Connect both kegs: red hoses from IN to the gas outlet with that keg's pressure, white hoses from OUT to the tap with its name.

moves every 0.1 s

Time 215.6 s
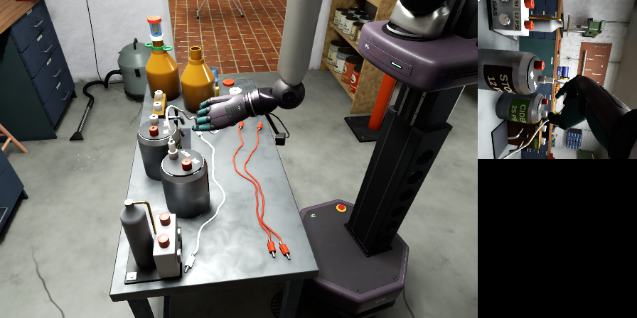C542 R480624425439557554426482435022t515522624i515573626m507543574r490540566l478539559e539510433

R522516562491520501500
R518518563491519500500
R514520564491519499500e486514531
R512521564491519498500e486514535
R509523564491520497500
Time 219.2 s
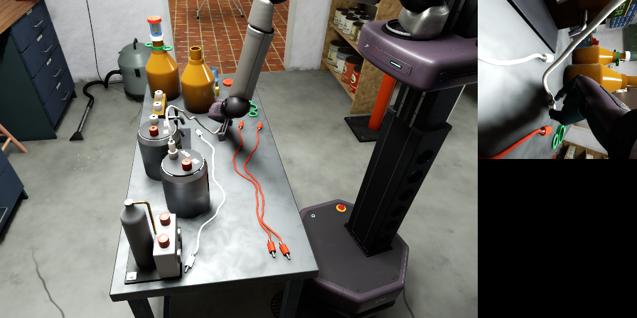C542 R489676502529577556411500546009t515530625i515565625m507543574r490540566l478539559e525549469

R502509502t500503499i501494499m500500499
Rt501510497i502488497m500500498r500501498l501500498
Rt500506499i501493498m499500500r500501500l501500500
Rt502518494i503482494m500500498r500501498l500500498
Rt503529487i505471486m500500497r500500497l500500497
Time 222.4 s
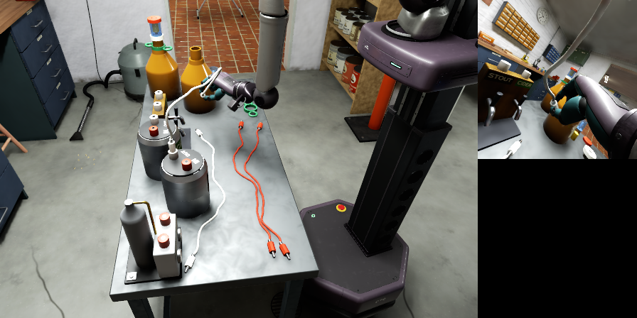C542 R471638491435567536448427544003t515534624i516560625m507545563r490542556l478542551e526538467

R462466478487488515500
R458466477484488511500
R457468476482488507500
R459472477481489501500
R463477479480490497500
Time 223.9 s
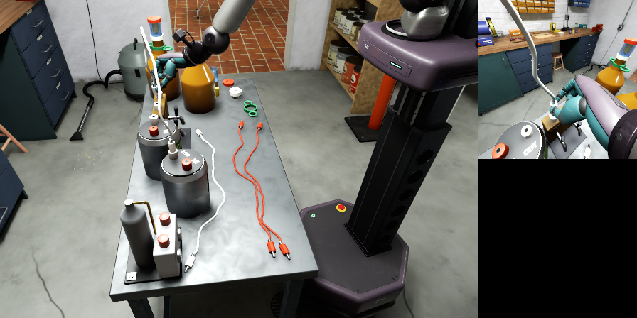C542 R439622471453580463430492571003t515534624i516560625m507545563r490542556l478542551e535513479

R499502500492501490500
hold
R501499499498500498500
hold
hold
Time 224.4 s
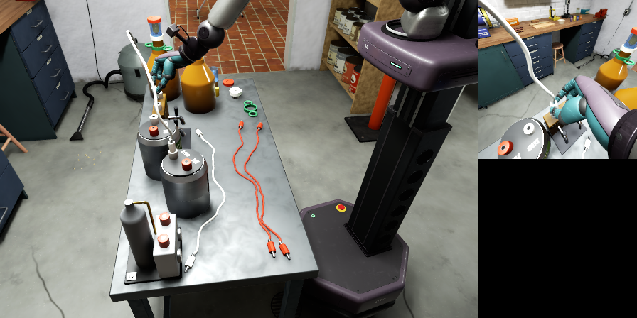C542 R439622471458581459430500572003t515534624i516560625m507545563r490542556l478542551e535513479

hold
hold
hold
hold
R502503501495500505500
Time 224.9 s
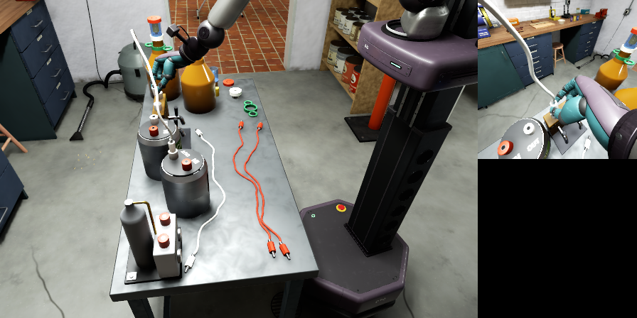C542 R439622471458581459430500572003t515534624i516560625m507545563r490542556l478542551e535513479

R502506502491500509500
R502509503491500509500
R501509503494500506500
R501511500
R501512499
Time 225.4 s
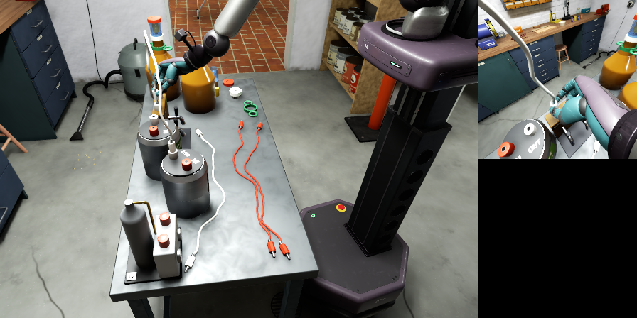C542 R438626471451573452430500572003t516534624i516560625m507545563r490542556l478542551e536521493

R501509499
hold
hold
hold
hold
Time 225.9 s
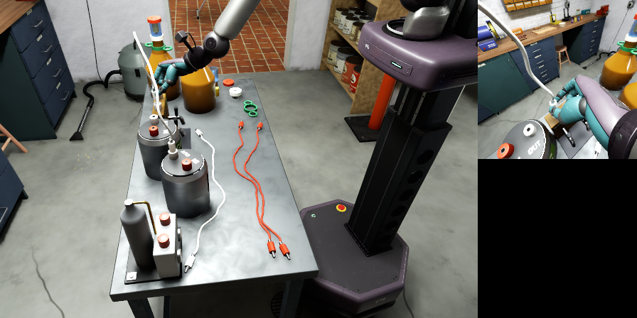C542 R438627472450572452430500572003t518535624i516560625m507545563r490542556l478542551e536522494

hold
hold
R502503499
R502500499
R501497500
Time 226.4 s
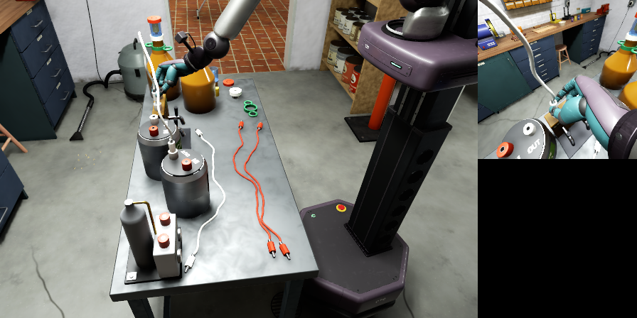C542 R438627471451573452430501572003t517535624i516560625m507545563r490542556l478542551e536522494

R500491501
R501491501
hold
hold
hold
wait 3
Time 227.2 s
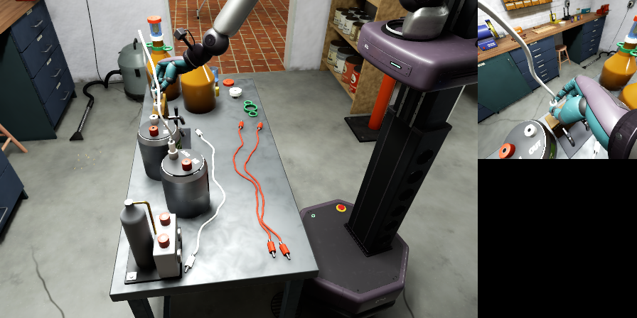C542 R438625472451573452430501572003t517535624i516560625m507545563r490542556l478542551e537520494

R503498499502500502500t501531485r500501499l500500499
R504499498504500504500
R504501497504500504500
R502504498
R501507499
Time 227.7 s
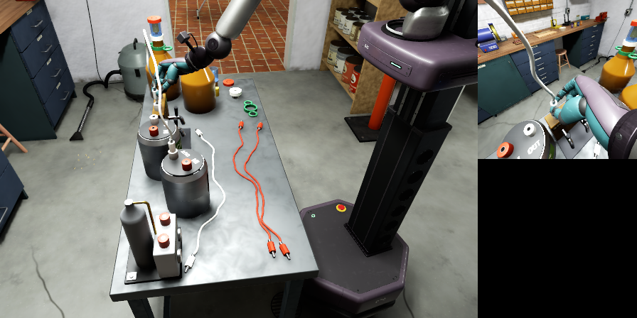C542 R439626471448573454430495572003t515535623i515560625m507545563r490543556l478542551e536521493

R501510500
hold
R502507500
hold
hold
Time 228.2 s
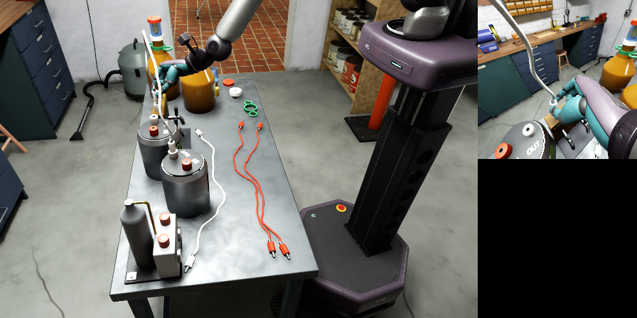C542 R438627471448572455430495572003t517535623i516560625m507545563r490543556l478542551e536523493

hold
hold
hold
R502503499
R502499500
R501496500t501530486i507467483
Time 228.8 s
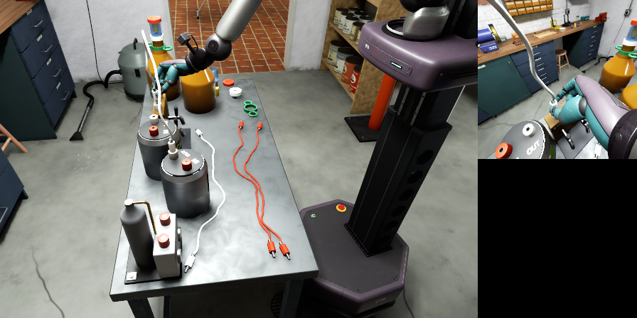C542 R439626471448572455430495572003t516535623i516560625m507545563r490543556l478542551e536522493

R501493500
R501493500
hold
hold
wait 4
R501499499499500499500
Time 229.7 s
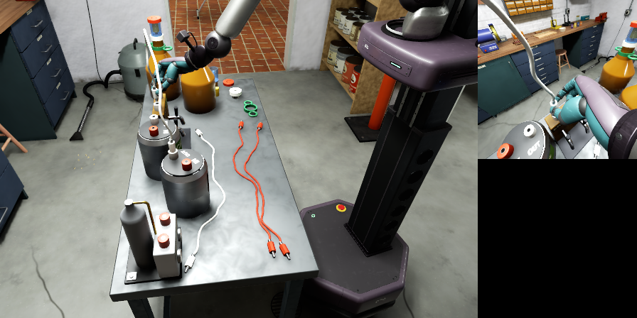C542 R438625471448573455430495572003t516535623i516560625m507545563r490543556l478542551e536520493

R501500498498500499500
R501502498498500499500
R502504499
R502507500
R501509500
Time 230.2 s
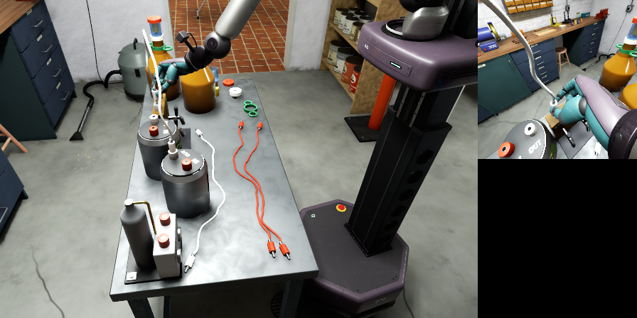C542 R439626471449572453430498572003t516535623i516560625m507545563r490543556l478542551e536521494

R501508500
hold
hold
hold
hold
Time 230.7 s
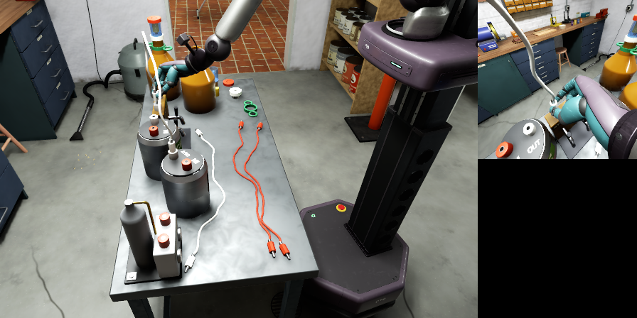C542 R439627471449572453430497572003t516535623i516560625m507545563r490543556l478542551e536523494

hold
hold
R502502499499500500500
hold
R502505499
R502507499500500500500
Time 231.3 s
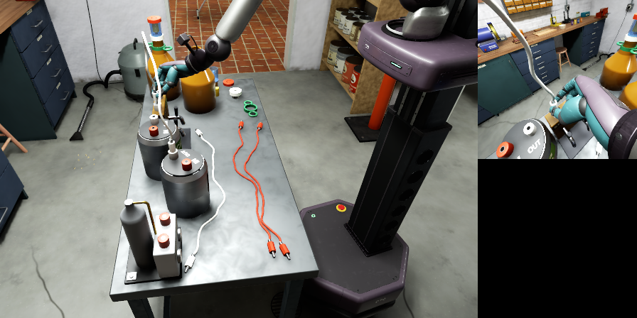C542 R439628471449571453430498572003t516535623i516560625m507545563r490543556l478542551e536523494

R502510499501500501500
R502512498503500502500t500530486
R502511498504500503500
R503512497504500503500
R503513497503500502500
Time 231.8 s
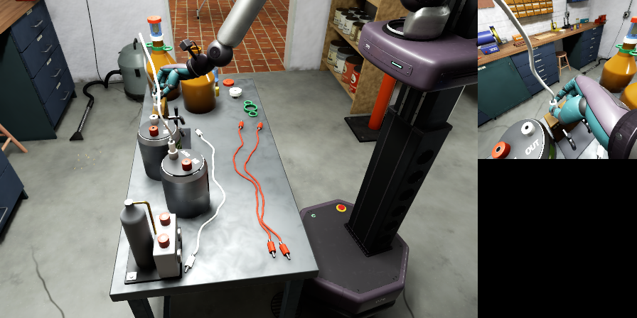C542 R439629471445571456431492572003t518535623i516560625m507545563r490543556l478542551e535526494

R504514496502500501500t502531485i507468483
R504515496502500500500
R504515495
R505514494501499500500
hold
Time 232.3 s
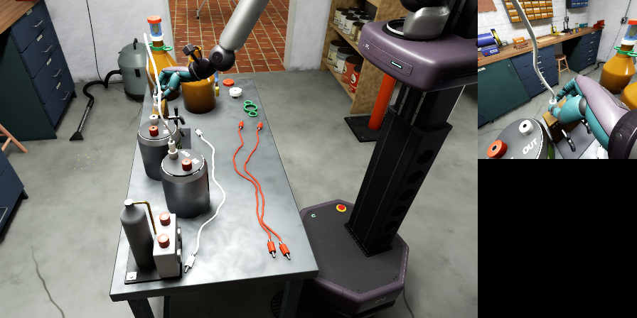C542 R439631471443570458432488572002t520536623i516561625m507545563r490543556l478542551e534528493

R502507496499499498500
R500503498497499495500
R499499499495499493500
R499497500494500493500
R500496500
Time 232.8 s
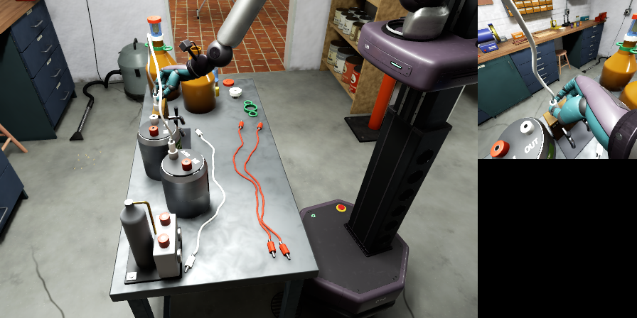C542 R439630471447572455431494572003t519535623i516560625m507545563r490543556l478542551e535526494

R500495499497500497500t501524490i505475489
R500496499t501509497i502491497
R501497499t501499500i500501500
R501498499t501498500i500503500
R501499499t501496500i500505500
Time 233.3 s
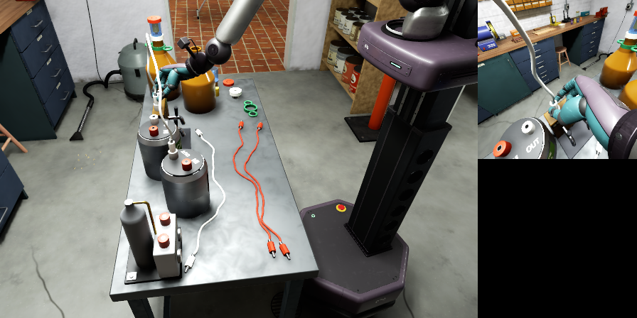C542 R439630471449572453431498572007t518532624i515563625m507544563r490543555l478542551e535525494

Rt499488500i500511500m500501504r500498504l501499504
Rt498489500m500499506r500499503l500499503
R503497502t497493500i499505500m500500506r500498507l501498505
R506492505m499500506r500499504l500499503
R510485509m499500505
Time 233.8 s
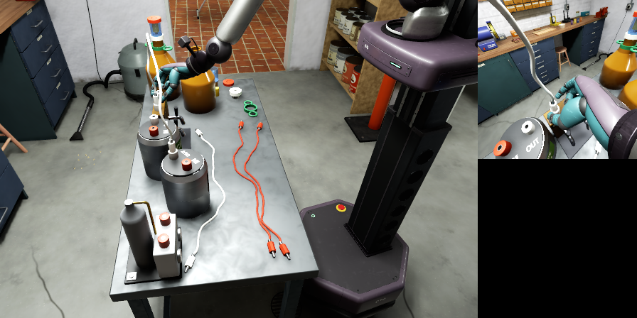C542 R439629472449572453431498572023t516521624i515573625m506544571r490540562l478540556e536524495

R513480511m500500502r500500502l500500502
R511484509m500500502r500500502
R507490505r500500502l501500502
Rr500500502l501500502
Rm500500501r500500502
hold
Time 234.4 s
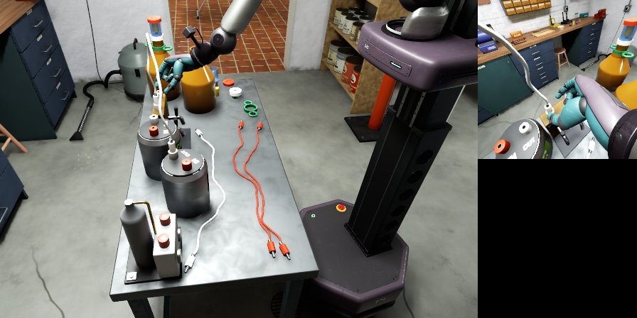C542 R442624475449572453431498572023t516521624i515573625m506544574r490540566l479539559e539519498

hold
hold
R509495502499497503500
R518491502498493507500
R532492495498488510500
R542497483499485511500t499503500i500497500
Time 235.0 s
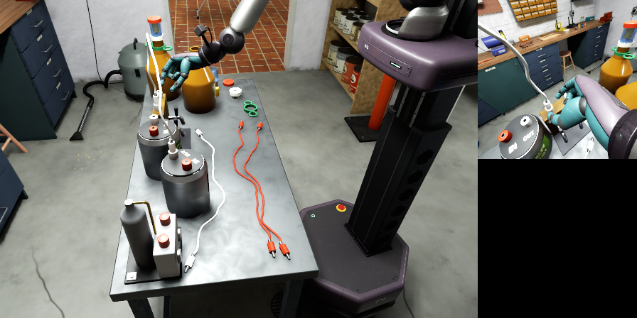C542 R449622474448567448425494566022t515521624i515573625m506544574r490540566l479539559e544520506

R547505467500484510500t500508499i501492499r500500499
R548512457500484507500t499503500i500497500r500499500e510522523
R546516451501485505500t501509498i501491498m500500499r500500499l500500499e502521512
R544519450501486503500t500498501i500502501m500500501r500500501l500499500
R542520449502487502500t501506499i501493499m500500499r500501499l500500499
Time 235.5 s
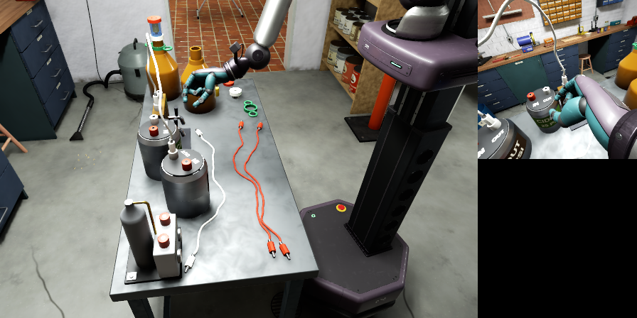C542 R468628456455564438414486548013t515528624i516566625m506544574r490540566l478539559e547528515

R541521448502487500500t499496501i499504501m500500501r500500501l500500501
R540521447502487499500
R539521447502488499500i499505501
R539521447503488499500
R538520446503489499500t500499500
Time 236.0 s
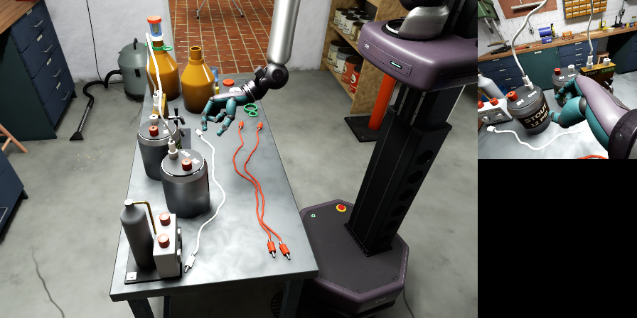C542 R485637434467567433406485532017t515525624i515569626m506544574r490540566l478539560e541535509

R538520446503489498500
R537520446502489497500e481521471
R537521446502488497500e482522470
R536520445502488497500e483523468
R536520445503488497500
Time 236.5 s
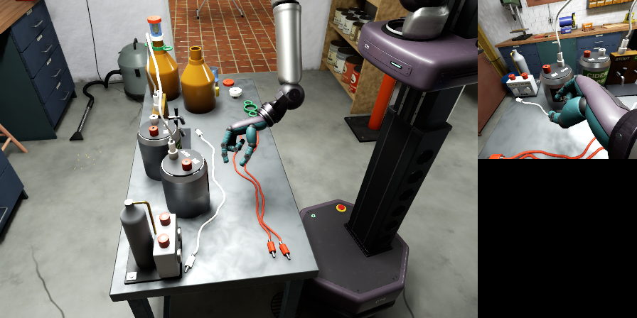C542 R501646411481570431402488515017t515525624i515569626m506544574r490540566l478539560e533544497

R536520445503488496500
R535520445503487496500
R534522445503487495500
R533524446503487495500
R531525449503486494500
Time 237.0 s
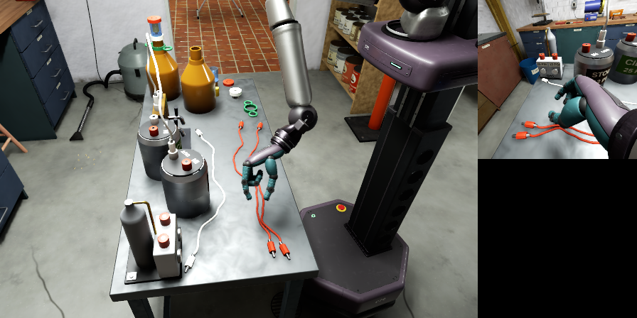C542 R516655387498574432400494496017t515525624i515569626m506544574r490540566l478539560e527552479

R525524457502487494500
R518522468502489495500
R511515482501493497500
hold
hold
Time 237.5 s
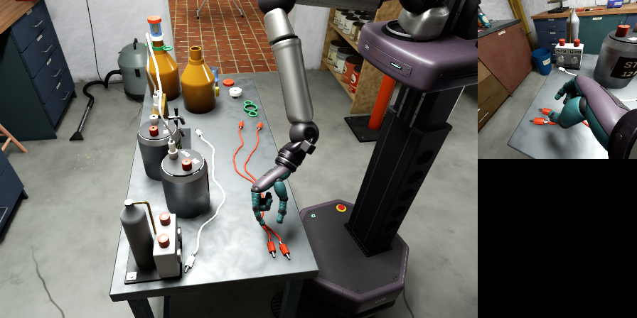C542 R522663377510575435401500484017t515525624i515569626m506544574r490540566l478539560e526557468

hold
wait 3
R501509497
R501518493
R501526490
R501528490
